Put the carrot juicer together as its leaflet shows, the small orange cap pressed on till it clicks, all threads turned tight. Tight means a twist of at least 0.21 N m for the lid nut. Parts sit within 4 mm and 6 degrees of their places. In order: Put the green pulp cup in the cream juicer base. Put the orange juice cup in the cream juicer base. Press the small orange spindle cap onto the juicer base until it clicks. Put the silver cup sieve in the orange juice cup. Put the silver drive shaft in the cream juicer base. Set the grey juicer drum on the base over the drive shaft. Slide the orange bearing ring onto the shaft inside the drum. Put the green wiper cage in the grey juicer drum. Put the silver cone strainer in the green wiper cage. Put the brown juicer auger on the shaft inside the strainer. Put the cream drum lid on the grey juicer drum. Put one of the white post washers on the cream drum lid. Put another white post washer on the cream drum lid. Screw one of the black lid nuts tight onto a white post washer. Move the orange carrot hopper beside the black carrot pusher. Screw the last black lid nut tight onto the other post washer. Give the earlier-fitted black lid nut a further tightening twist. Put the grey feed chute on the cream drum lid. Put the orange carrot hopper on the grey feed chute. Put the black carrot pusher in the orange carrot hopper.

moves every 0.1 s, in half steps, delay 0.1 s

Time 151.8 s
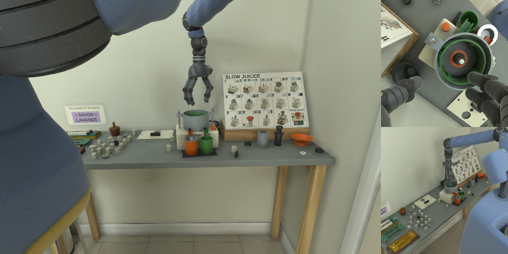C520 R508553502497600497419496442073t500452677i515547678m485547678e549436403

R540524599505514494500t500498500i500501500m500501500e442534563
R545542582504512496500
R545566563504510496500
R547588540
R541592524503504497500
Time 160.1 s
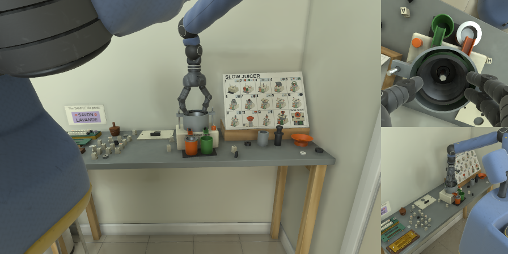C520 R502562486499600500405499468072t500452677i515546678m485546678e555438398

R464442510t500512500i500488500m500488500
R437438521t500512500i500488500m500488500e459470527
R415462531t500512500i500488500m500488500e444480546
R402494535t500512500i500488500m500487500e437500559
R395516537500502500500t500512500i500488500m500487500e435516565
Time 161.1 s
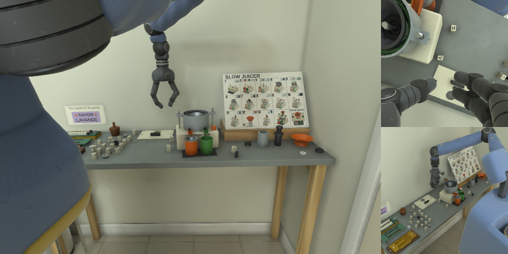C520 R462557500499600500405499469026t500475676i515525678m485523678e529435418

R397522536501502499500t500501500i500499500m500499500e420528554
R397522536t500503499i500497499m500497499e417530552
R398522534t500495502i500502501m500504501e414532549
R398522534501500501500i500501501e413530545
R398522534m500503501e410532542
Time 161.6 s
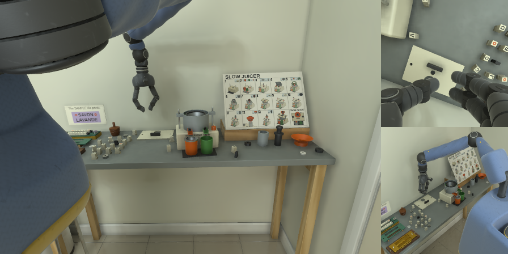C520 R436563510500600499405500470018t500479675i515521677m485520677e507441432

R398522534t500499501e407534539
R398522537e401536537
R397522536503502500500e398540534
R398522534e391538530
R398522534
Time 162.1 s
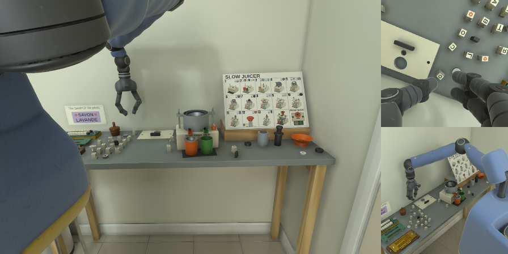C520 R409570519500600499404500471022t500477677i515522678m485522678e481449441

R400522535
R405520532
R425516526
R447510516
R475502507
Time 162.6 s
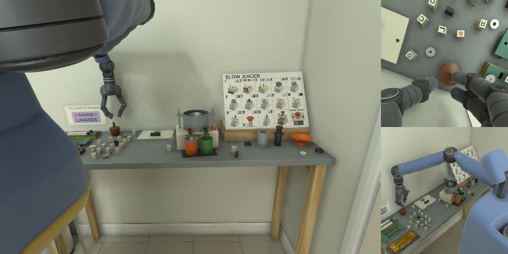C520 R386576528500600500404500471022t500477677i515522678m485522678e455458445

R493498499500502500500
hold
R500498497
R499502499
R497514497
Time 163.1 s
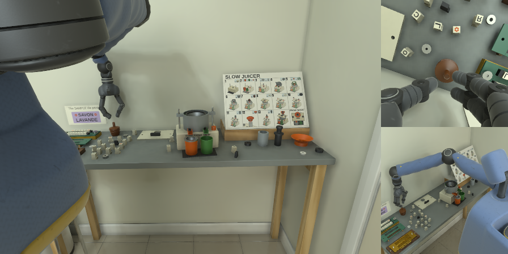C520 R384576528500600500404500471022t500477677i515522678m485522678e450459445

R498530496
R500542494500498500500
R500544497e492528503
R500536497e492526503
R500524497503500500500e494520503
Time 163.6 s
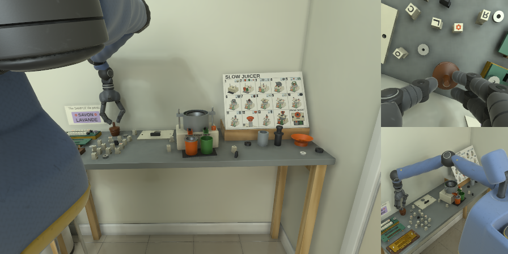C520 R384585528500600499404500470022t500477677i515522678m485522678e450464446

R500510497e494518503
Re493510502
hold
R499496499500500500500t500505500i500496500m500496500
hold
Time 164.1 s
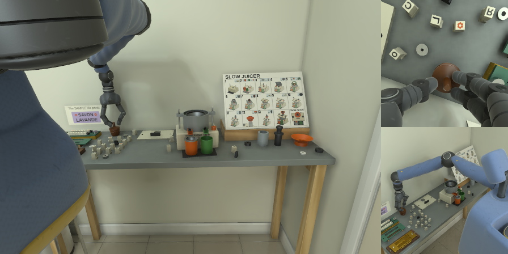C520 R384588528500600500404500471022t500477677i515522678m485522678e450466446

Rt500505500i500495500m500496500
Rt500505500i500495500m500496500
Rt500505500i500495500m500496500
Rt500505500i500495500m500496500
Rt500505500i500495500m500495500
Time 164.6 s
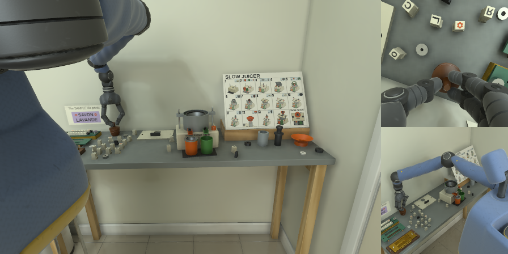C520 R384588528500600500404500471007t500485677i515514678m485515678e450466446

Rt500501500i500495500m500496500
Ri500495500m500495500
R500498497t500501500i500498500m500499500
Rt500505498i500499499m500499499
Rt500509497i500497498m500498499
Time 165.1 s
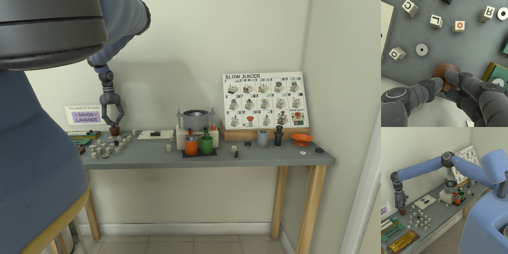C520 R384588528500600500404500471001t500487677i515510679m485511678e450466446

R500496497t500508497m500497498
R500488497i500496498m500496498
R499478499t500503499i500497499m500497499
R499468499
R498462496
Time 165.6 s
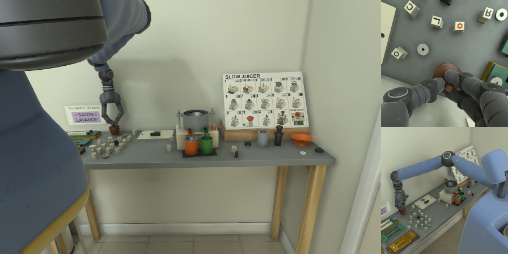C520 R384585528500600500404500471000t500490676i515510678m485512678e450465446

R500464497t500504498
R500472497
R500482497t500505498i500497499m500496499
R499492499m500495498
hold
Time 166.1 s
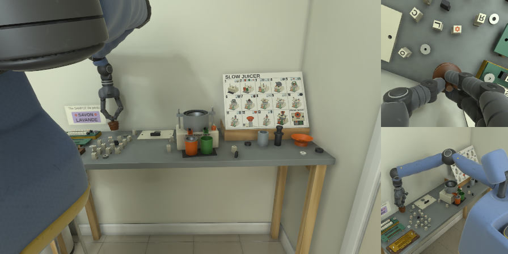C520 R384579528500600500404500471000t500490676i515509678m485512678e451460445

Rt500505498i500497499
hold
hold
R501498496
hold
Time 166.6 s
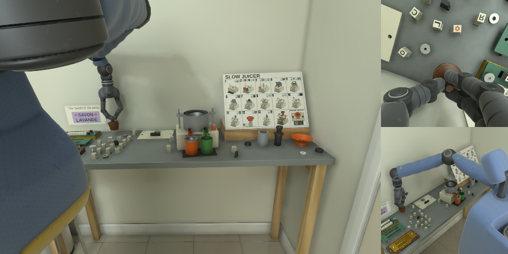C520 R384579528500600500404500471000t500491676i515509677m485512678e450461445

hold
R500496497
hold
hold
R518488492
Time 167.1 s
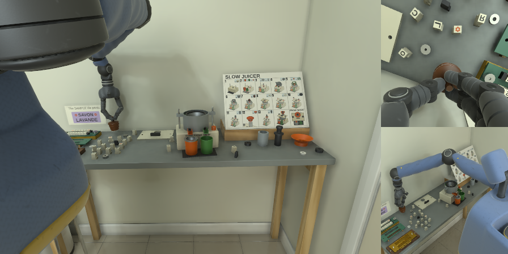C520 R384579528500600500404500471000t500491676i515509677m485512678e451461445

R539480484
R567468474
R585460467500500503500e600466489
R599454463e612458481
R602452460500500503500e611460477
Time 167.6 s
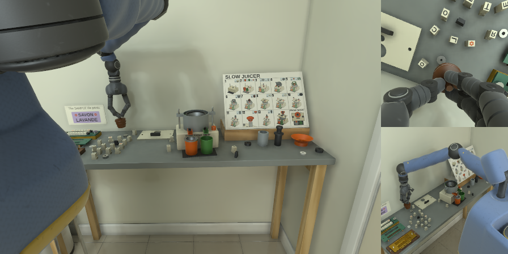C520 R399573523499600501404500471000t500491676i515508677m485512678e467454444

R600452462e604464473
R599454463499500501500e599468469
R597454462e595468465
R599454463499500501500e592470462
R599454463e589472459
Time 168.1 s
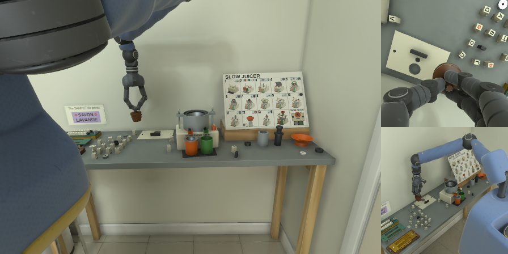C520 R426561514497600502404498470000t500491676i515508677m485512678e496443436

R599454463e584472455
R597452462499500501500e581472453
R596454463
R596454463
R596454463500500500500
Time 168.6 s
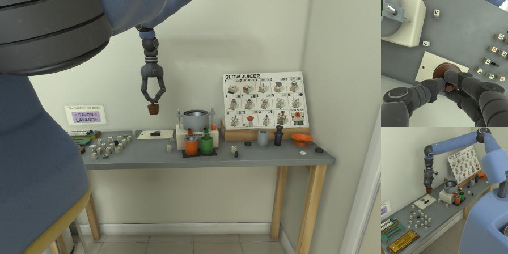C520 R452550505496600502404497471000t500491676i515508677m485512678e521435423

R596454463e573480442
R598452465500500500500e567476439
R596454463499500501500e564480439
R596458463e562486438
R600478462e564498439
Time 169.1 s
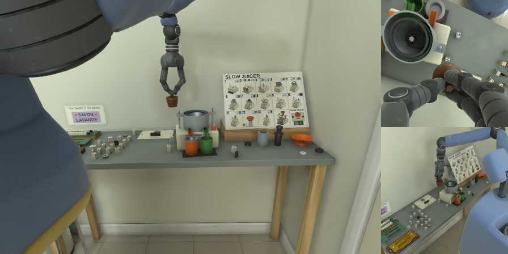C520 R478539495494600503405495471000t500491676i515508677m485512678e541428406

R596502463500500500500e561512445
R589534468e560530455
R575554471500502500500e551538468
R551556479e536536481
R530542485500500500500e524528489
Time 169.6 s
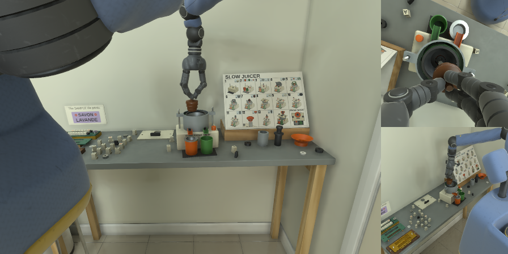C520 R502546488493600503404495471000t500491676i515508677m485512678e557432392

R511520491e511518497
R501502496e503508500
hold
hold
hold
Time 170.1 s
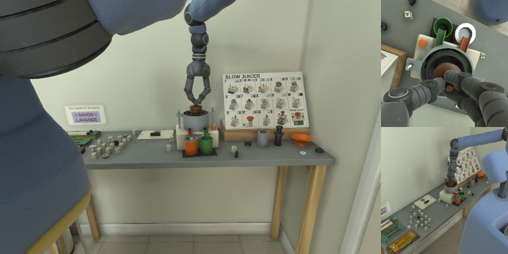C520 R505550486493600503404494471000t500491676i515508677m485512678e560435391

hold
R497496500
R496496502
hold
hold
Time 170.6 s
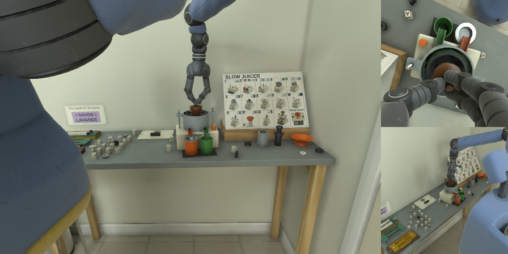C520 R505550487493600503404494471000t500491676i515508677m485512678e560435391

hold
R496504499499500501500
R496510499
R496514499497500500500
R496510499497496500500
R496504499500480500500
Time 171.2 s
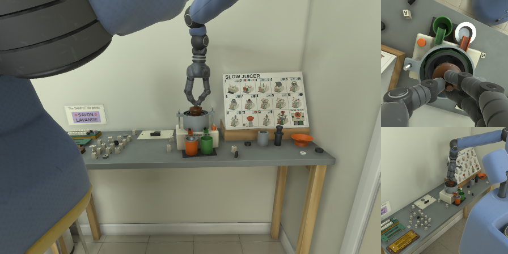C520 R505552487493600502405494471000t500491676i515508677m485512678e559436392

R497498500500462500500
R497496500500452500500e485486511
R496496502500450500500
R496496502501450499500
R496496502501450499500
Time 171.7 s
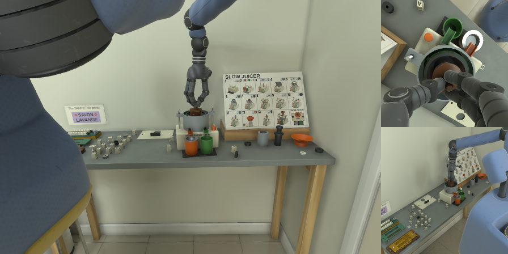C520 R504554487492600499419493442000t500491676i515508677m485512678e556434394

R496496502500450500500
R496496502500452500500
R494496500500452500500
R493496499501450499500e493510513
R494496500501450499500
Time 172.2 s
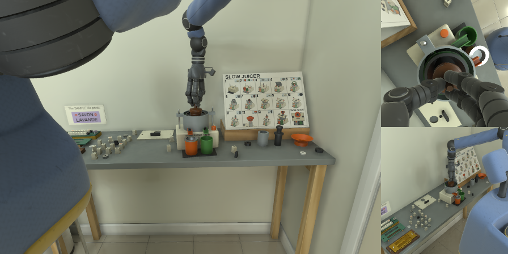C520 R504554488494600496452493413000t500491676i515508677m485512678e552431397

R496496499500454500500
R496496499500472500500
R496496499500490500500
hold
hold
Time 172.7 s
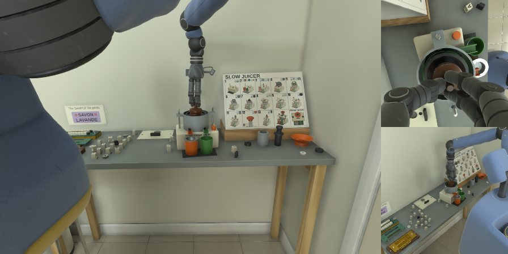C520 R503554488495600495481494402000t500492676i515509678m485510677e551431398

R497506500497500500500
R496518502496498502500
R496526502496498502500
R499528499
R499522499
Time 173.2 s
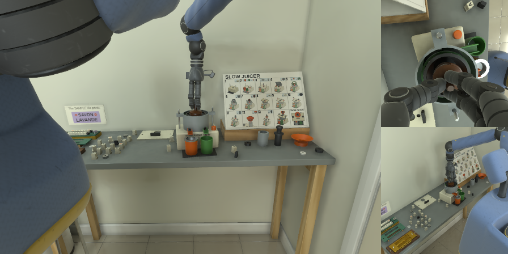C520 R503558489494600492482491402000t500492676i515509678m485510677e550433401

R497516497
R497508497
hold
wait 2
Rt500502499i500498499m500498500
Rt500496500i500503500m500503500
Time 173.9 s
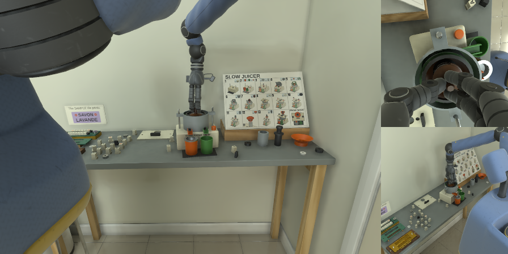C520 R503561489494600492482491402000t500492676i515509678m485510677e550435401

Rt500489501i500509501m500509501
Rt500487501i500511501m500510501
Ri500511501m500511501
Ri500510501m500510501
Ri500508500m500508501
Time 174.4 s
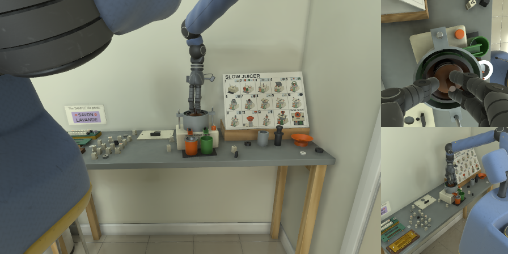C520 R503561489494600492482491402017t500479677i515519678m485519678e550435401

Ri500501500m500501500
R497488500i500498500m500498500
R497468500
R494444500500504500500
R489426500500512500500
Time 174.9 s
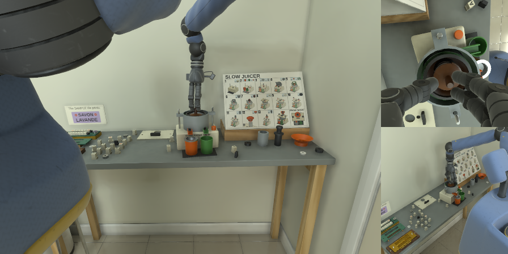C520 R503557489494600492481491402020t500478677i515521678m485521678e550434401

R479438505500526500500t500497500i500503500m500502500e490480499
R468470511501546499500
R458500516500560497500t500497500
R456510519500564497500i500501500
R454510520501564499500m500501500
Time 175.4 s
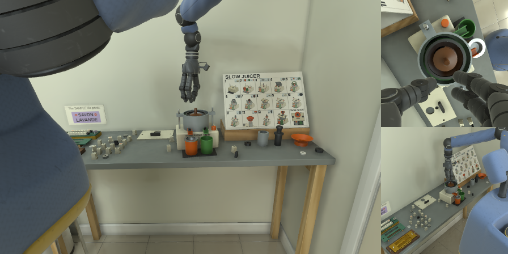C520 R496549492493600495447492415025t500475677i515524678m485523678e549431401

R455508516501564499500e494530521
R454510515501564499500e490526523
R453516516501562499500e486530528
R454526518501562499500e486538530
R456532519501564499500e484542532
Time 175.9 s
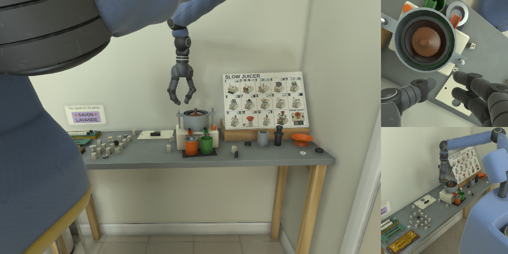C520 R485553497493600499410494457026t500475677i515524678m485524678e546438406

R455536516499564499500e482546535
R454536515499564499500e479544535
R454538518500564497500e476544535
R454538518501564499500e473544535
R454538518500562500500e465528535
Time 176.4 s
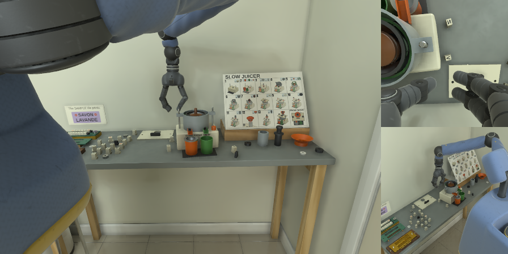C520 R474563502496600502401496515026t500475677i515524678m485524678e541448415

R454536518499562499500e458512534
R453536516499564499500e456520536
R453540516500564497500
R456538519499564499500
R456538519500564500500e460544534
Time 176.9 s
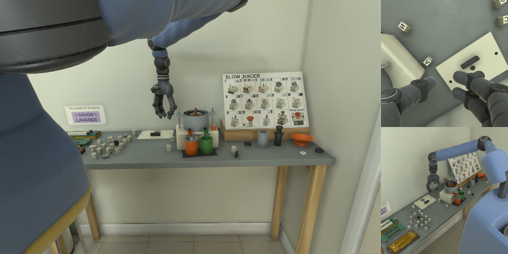C520 R462574507499600502425498566026t500475677i515524678m485524678e530454424

R456538519500564500500e450522533
R453538516499564499500e449522532
R453536516499564499500e456540530
R455538516500562500500e464554527
R461534516499556501500e468550523
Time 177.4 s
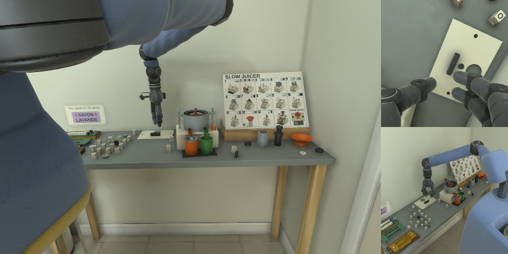C520 R451584512500600500474500597026t500475677i515524678m485524678e518462432

R469526513500544500500
R478514507500528500500
R487502502
hold
hold
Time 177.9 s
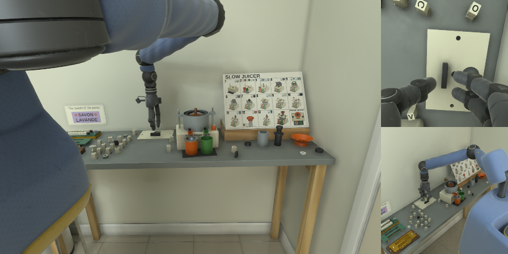C520 R445589514500600499502501600026t500475677i515524678m485524678e513470436

R499512499
R499526499
R497536497501500499500
R497534497
R497528497
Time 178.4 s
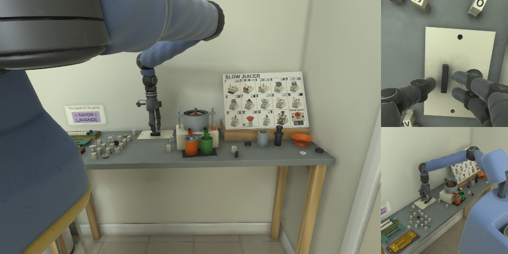C520 R445595514500600500502500600026t500475677i515524678m485524678e512473437

R499520499
R499508499
hold
R497496497
Rt500505500i500494500m500495500
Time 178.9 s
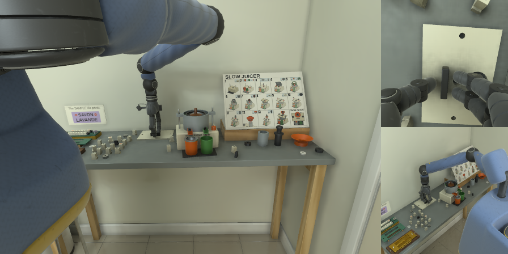C520 R445599514500600500502500600026t500475677i515524678m485524678e512477437

hold
Rt500505500m500495500
Rt500505500i500494500m500494500
Rt500505500i500494500m500495500
Rt500505500i500494500m500494500
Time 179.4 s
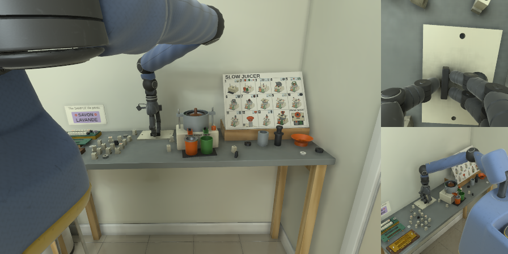C520 R445599514500600500502500600013t500482677i515517679m485517678e512477437

Rt500502500i500500499m500494500
Rt500504499i500496499m500497499
Rt500512495i500490496m500492496
Rt500519491i500485494m500487493
R499494499t500521490i500484493m500485493
R499484499i500484493e497488500
R499472499m500485494
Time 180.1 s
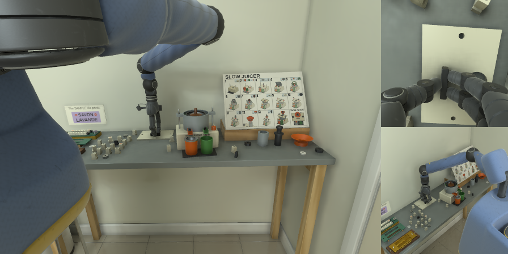C520 R445599514500600500502500600006t500485676i515513678m485514678e512477437

R496462499
R497460497
R499464499
R499476499
hold
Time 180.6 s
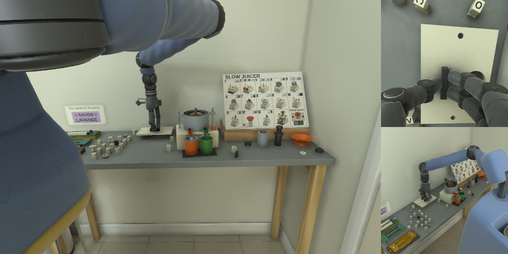C520 R445592514500600500502500600006t500485676i515514678m485514678e513471436

hold
hold
R499476499
R500452497e500474497
R512426490e507432487
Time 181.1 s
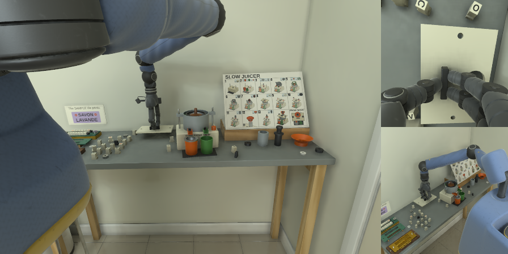C520 R445588514500600500502500600006t500485676i515514678m485514678e513470436

R527412479500498500500e522420476
R544404473503498500500e544428464
R552404467503498500500e552438458
R557406465500498500500e542420454
R557406465500498500500e536416452
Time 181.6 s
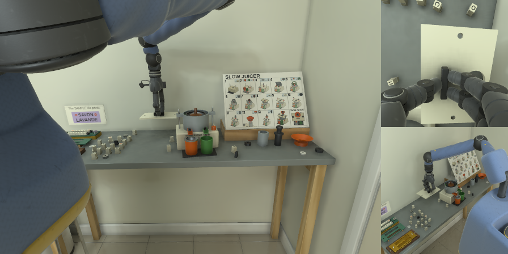C520 R455566508500600502500498600006t500485676i515514678m485514678e522452428

R561414461501496499500e550436445
R572430452e565460441
R584450447501496501500e575476436
R590466447501496501500e579486431
R594482442503496500500e578496430
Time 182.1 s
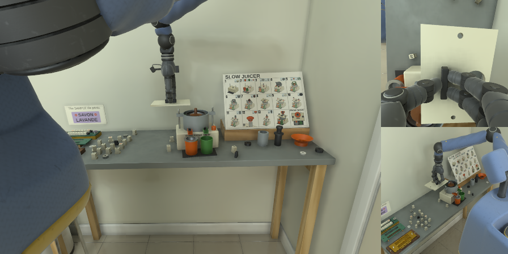C520 R474549497499600504497496600006t500485676i515514678m485514678e538436412

R594488442503496500500e576500429
R589496441501496499500t500519491m500484493e573508429
R585500445501496499500e568512432
R567508456e553514445
R544510470501498499500e535514465
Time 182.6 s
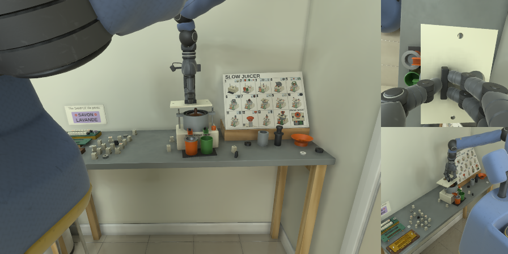C520 R499548483499600506493494600006t500485676i515514678m485514678e558435393

R519506485e518510484
Re507506495
R496496499500500500500
hold
hold
